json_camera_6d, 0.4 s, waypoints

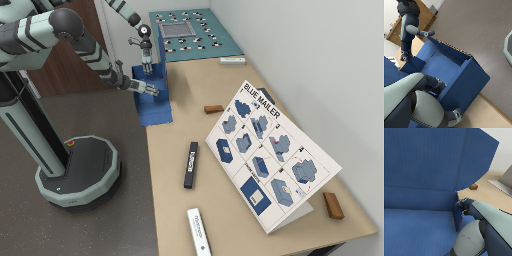R -231 -191 1125, 12 10 99, 97 19 -14, 81, tips 14 -31 88, 19 109 90, 3 112 90, -10 111 88. L -251 -321 1281, -2 63 78, -14 -77 62, 26, tips 13 -24 103, 18 -64 105, 3 -63 105, -10 -61 102. Base. Camera 1511, 1 -70 -71
{"right": {"position": [-0.231, -0.191, 1.125], "rotation": [0.198, -0.977, 0.076, 0.973, 0.187, -0.135], "gripper": 0.081, "thumb": [0.014, -0.031, 0.088], "index": [0.019, 0.109, 0.090], "middle": [0.003, 0.112, 0.090], "ring": [-0.010, 0.111, 0.088]}, "left": {"position": [-0.251, -0.321, 1.281], "rotation": [-0.990, 0.100, -0.104, -0.143, -0.770, 0.622], "gripper": 0.026, "thumb": [0.013, -0.024, 0.103], "index": [0.018, -0.064, 0.105], "middle": [0.003, -0.063, 0.105], "ring": [-0.010, -0.061, 0.102]}, "base": [0.000, 0.000, 0.000]}

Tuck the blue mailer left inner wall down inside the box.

{"right": {"position": [-0.230, -0.186, 1.131], "rotation": [0.192, -0.978, 0.078, 0.973, 0.180, -0.144], "gripper": 0.081, "thumb": [0.005, -0.029, 0.089], "index": [0.005, 0.118, 0.080], "middle": [0.015, 0.098, 0.096], "ring": [-0.010, 0.111, 0.088]}, "left": {"position": [-0.242, -0.323, 1.291], "rotation": [-0.993, 0.077, -0.089, -0.118, -0.664, 0.739], "gripper": 0.012, "thumb": [0.013, -0.026, 0.103], "index": [0.018, -0.060, 0.105], "middle": [0.003, -0.060, 0.105], "ring": [-0.010, -0.060, 0.101]}, "base": [0.000, 0.000, 0.000]}
